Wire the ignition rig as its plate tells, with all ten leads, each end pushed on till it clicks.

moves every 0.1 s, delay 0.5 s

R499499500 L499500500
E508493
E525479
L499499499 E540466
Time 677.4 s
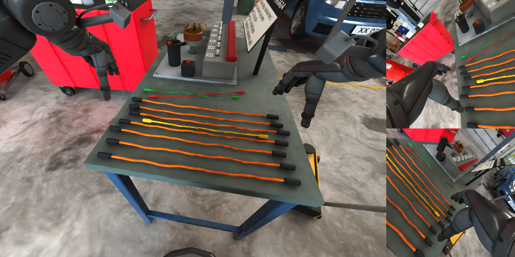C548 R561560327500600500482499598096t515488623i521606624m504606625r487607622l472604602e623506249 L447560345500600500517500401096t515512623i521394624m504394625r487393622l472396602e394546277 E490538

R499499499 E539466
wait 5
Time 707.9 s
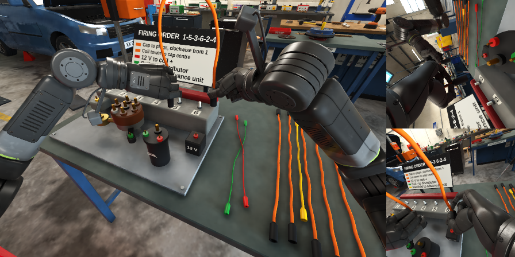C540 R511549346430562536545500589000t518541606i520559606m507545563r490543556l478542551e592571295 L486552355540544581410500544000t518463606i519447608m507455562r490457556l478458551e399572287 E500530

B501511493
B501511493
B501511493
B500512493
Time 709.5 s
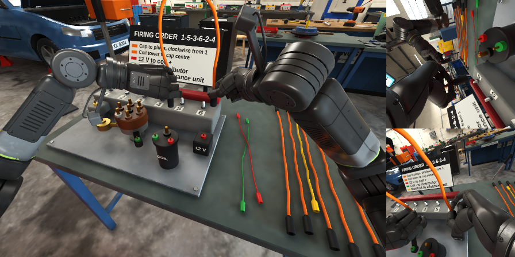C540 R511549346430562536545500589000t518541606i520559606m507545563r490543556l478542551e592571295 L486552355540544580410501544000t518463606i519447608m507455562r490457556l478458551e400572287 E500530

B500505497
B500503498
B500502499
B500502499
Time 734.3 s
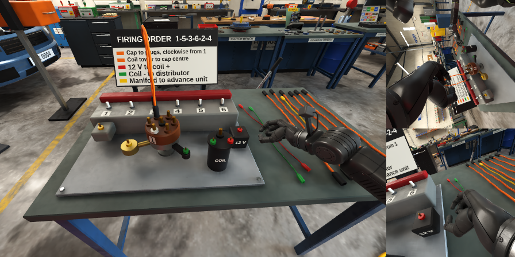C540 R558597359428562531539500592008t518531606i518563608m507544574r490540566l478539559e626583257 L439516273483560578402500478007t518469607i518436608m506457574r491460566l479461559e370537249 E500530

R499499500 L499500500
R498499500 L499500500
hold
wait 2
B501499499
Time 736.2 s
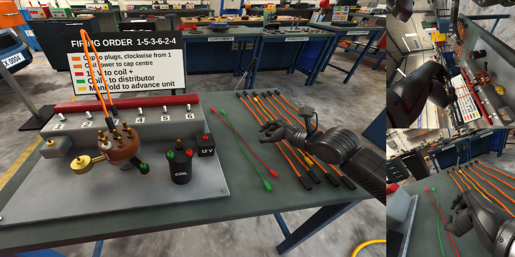C540 R558597359428562531540500592008t518531606i518563608m507544574r490540566l478539559e627584257 L439517273483560578402500478007t518469607i518436608m506457574r491460566l479461559e371537249 E500530

B536434463
B536435463
B536435462
B536436463
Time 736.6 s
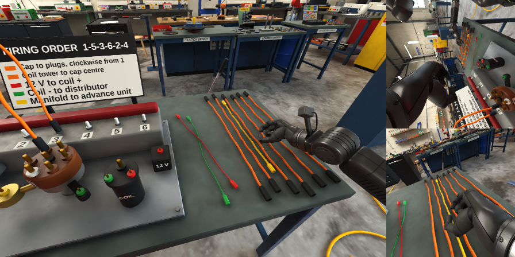C540 R558597359428562531539500592008t518531606i518563608m507544574r490540566l478539559e627584257 L439517273483560578402500478007t518469607i518436608m506457574r491460566l479461559e371537249 E500530

B535437465
B533440467
B531443468
B530447470
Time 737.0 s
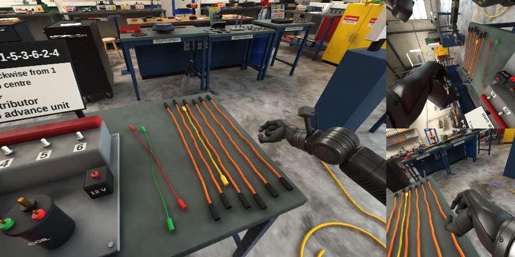C540 R558597359428562531539500592008t518531606i518563608m507544574r490540566l478539559e626584257 L439517273482560578402500478007t518469607i518436608m506457574r491460566l479461559e370537249 E500530

B527453473
B525457475
B521463478
B518469482
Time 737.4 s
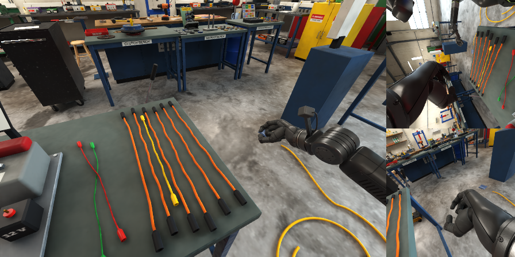C540 R558597359428562531539500592008t518531606i518563608m507544574r490540566l478539559e626584256 L439517273482560578402500478007t518469607i518436608m506457574r491460566l479461559e370537248 E500530

B514475486
B511481489
B507488493
hold
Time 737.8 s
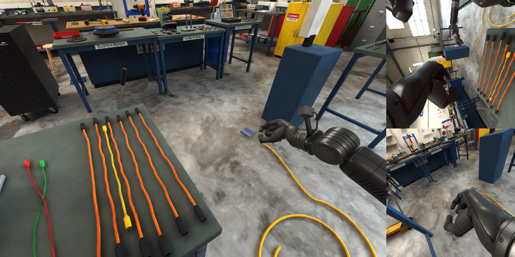C540 R558597359428562531539500592008t518531606i518563608m507544574r490540566l478539559e626584256 L439517273482560578402500478007t518469607i518436608m506457574r491460566l479461559e370537248 E500530

hold
hold
hold
hold
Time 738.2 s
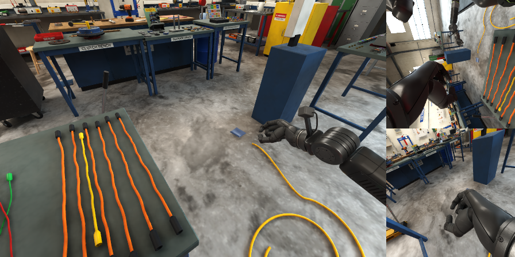C540 R557597359428562531539500592008t518531606i518563608m507544574r490540566l478539559e625584256 L438516273482560578402500478007t518469607i518436608m506457574r491460566l479461559e369537248 E500530

hold
hold
hold
hold
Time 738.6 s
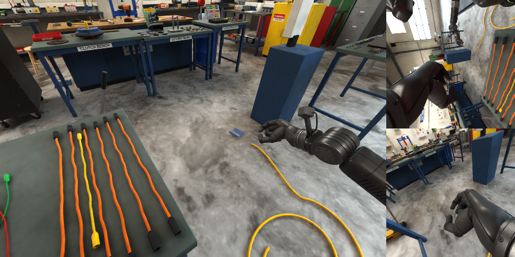C540 R558597359428562531539500592008t518531606i518563608m507544574r490540566l478539559e627584257 L439517273482560578402500478007t518469607i518436608m506457574r491460566l479461559e371537249 E500530

R496498496500496499500 L499503505
R491498493500491498500 L498507513499499500500
R482496487499483497500 L496514525498497499500
R474495482499476496500 L494520536498496499500
R467494478499469495500 L492526546498495499500
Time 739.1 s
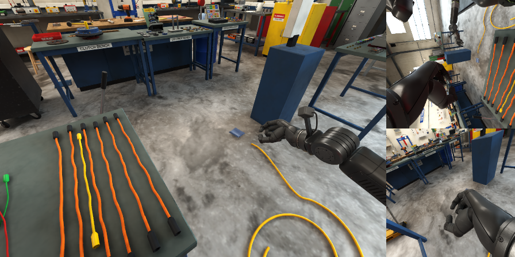C540 R558597359428562531539500592008t518531606i518563608m507544574r490540566l478539559e626584257 L439517273482560578402500478007t518469607i518436608m506457574r491460566l479461559e370537249 E500530

R463493475500465495500 L492529551497495499500
R461492473501463495500 L492530553497495498500
R461492472502463494500 L492530554498495498500
R460492472502463494500 L491530554498495499500
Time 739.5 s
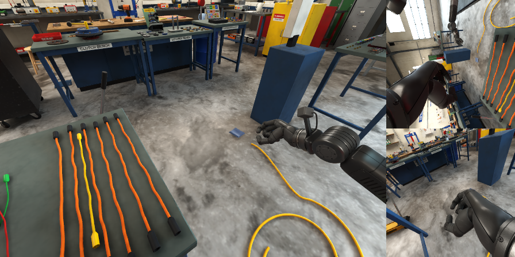C540 R553596355426565518524500597008t518531606i518563608m507544574r490540566l478539559e626581258 L437521281481562576403500475007t518469607i518436608m506457574r491460566l479461559e368543247 E500530

R460493472503463495500 L491530554498495499500e502512508
R460493472503463495500 L492531554497495499500e504511513
R461493472504463496500 L492530554497495498500
R461492472505464496500 L493530554498495498500
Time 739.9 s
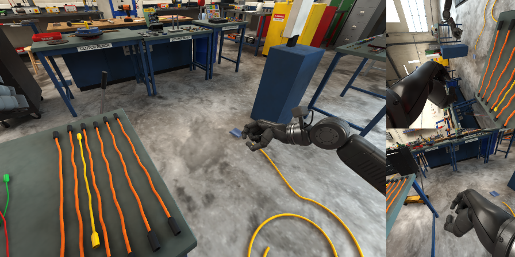C540 R538594343431571483476499597008t518531606i518563608m507544574r490540566l478539559e621582267 L434533301477566572405501469007t518469607i518436608m506457574r491460566l479461559e367551244 E500530

R460493472506464497500 L492530554498494499500
R460492472506464498500 L492530553498495499500
R460493472506464498500e453490530 L493529554497495499500
R461493471506464499500 L493530554498495498500
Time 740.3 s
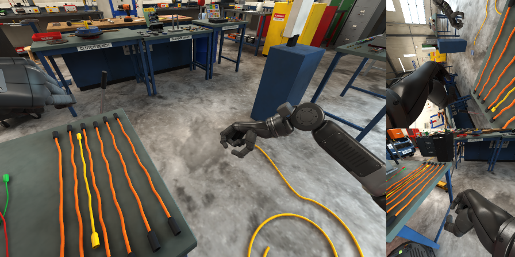C540 R523592331453577456431500572008t518531606i518563608m507544574r490540566l478539559e608583281 L430546323473569567407501462007t518469607i518436608m506457574r491460566l479461559e369556250 E500530

R461493471506464500500 L493529554498494499500
R460493470506464501500 L493529554498494499500
R461493470506465502500e449478517 L494529554497495499500
R467497472506469502500e460472513 L493529552497495499500
